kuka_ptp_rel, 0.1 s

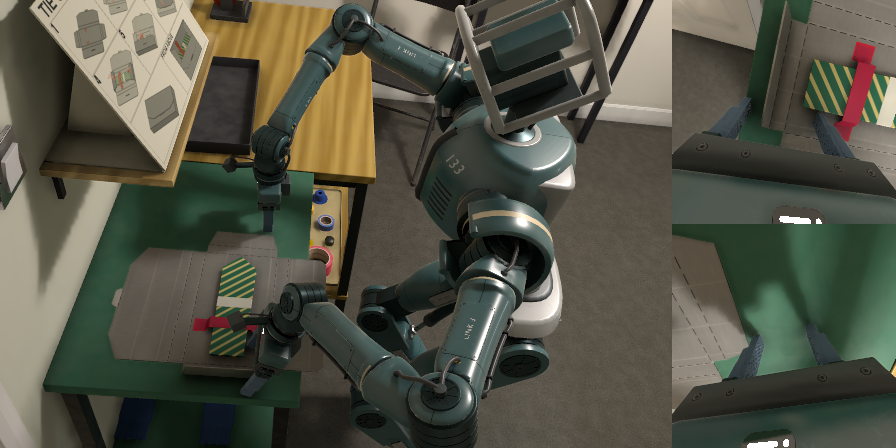R joints 109 14 -126 91 -71 61 56, 463 -59 13, 0 -3 -100, 19 -98 3, 60. L joints 105 75 -122 126 -119 63 64, 423 327 17, 39 6 -92, 10 -99 -3, 87. Torso joints 303. Base. Camera 311 911 989, 0 -71 -71, -99 -10 10

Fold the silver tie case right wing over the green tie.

R: PTP_REL {A1 0.08, A2 -0.53, A3 0.33, A4 -0.29, A5 0.26, A6 0.30, A7 0.23}
R: GRIP(60.6)
L: PTP_REL {A1 -0.30, A2 -0.08, A3 -0.10, A4 -0.11, A5 -0.31, A6 -0.26, A7 0.18}
L: GRIP(87.5)
